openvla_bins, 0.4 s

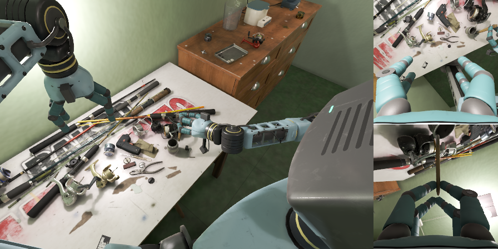R -14 -18 754, -68 -28 67, -73 22 -65, 2, tips 19 -5 130, 19 14 131, -19 6 131, -19 -6 131. L -233 -19 478, -2 63 78, 94 -24 22, 84, tips 19 49 131, 19 -51 131, -19 -51 131, -19 51 131. Camera 734, 3 -63 -78

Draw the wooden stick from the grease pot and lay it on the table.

144 120 149 90 158 97 0 128 128 128 128 128 128 128 128 128 128 128 128 149 172 158 129 149 139 118 128 118 128 128 138 128 128 138 128 128 118 128
